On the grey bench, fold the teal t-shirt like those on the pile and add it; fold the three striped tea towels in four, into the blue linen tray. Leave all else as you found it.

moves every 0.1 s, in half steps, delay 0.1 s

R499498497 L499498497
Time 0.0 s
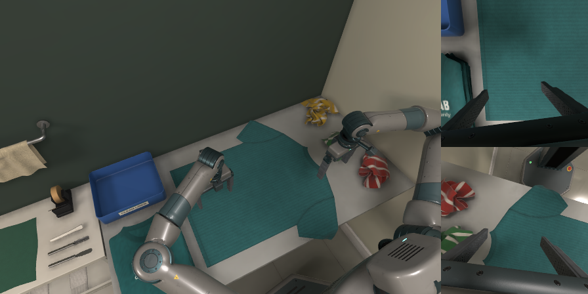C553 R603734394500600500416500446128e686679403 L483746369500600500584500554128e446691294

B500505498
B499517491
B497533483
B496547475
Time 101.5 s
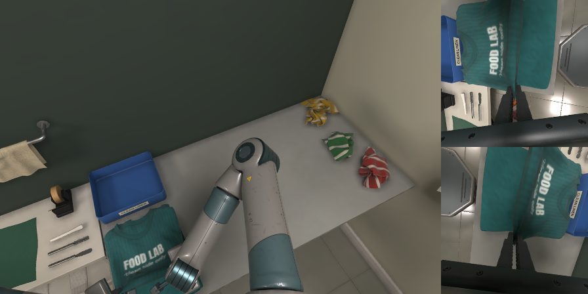C553 R458745306485593533457464583007e516645344 L407745282485593533554536424008e335662260

R523550451496500498500 L523550451495500497500
R522552453495500497500 L522550453495500497500
R521552455495500497500e508570488 L521552455495500497500
R516546461495500497500e519570487 L517546459495500497500
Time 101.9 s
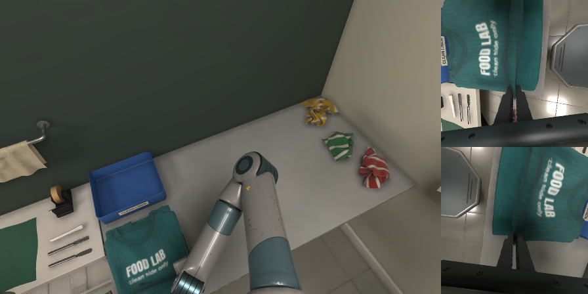C553 R462753299486594530457466584007e517659343 L410753275486594530555533423008e337671260

R514536469e523560489 L513538471495500497500
R508522482496502498500e520542490 L508522482
Re513520495
hold
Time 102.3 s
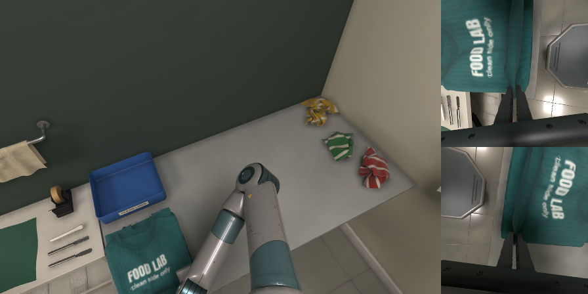C553 R464759294487595528457469585007e519670341 L412759270487595528555530423008e339677259

R501500498500500500500
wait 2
R502498496
R503500495498500499500 L501500494498502499500
R502506490491500496500 L503508488493502497500
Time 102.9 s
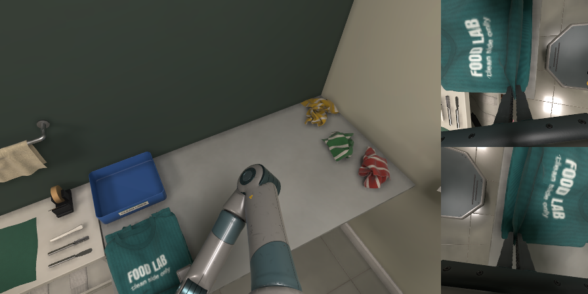C553 R464759294487595528457469585007e520671340 L412759270487595528556530423008e339678259

R505512485485500493500 L503514484485502493500
R507516481482500492500 L507518481482500492500
R507518481484500492515 L507516481484500492514
R507512485 L507512485489500495500
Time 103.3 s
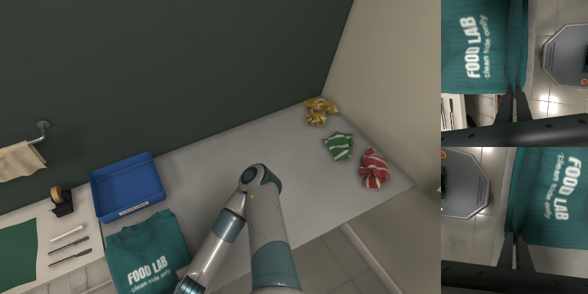C553 R464761292490597522456475586007e521670341 L413761268490597522556524421008e338677257

R505506489493500497518 L505506489495500497529
R503498493e501490503 L503498493496500498500
R502492492495500497510e500484504 L503492493495500497510
R502484492493500497500e501474507 L503484493493500497500
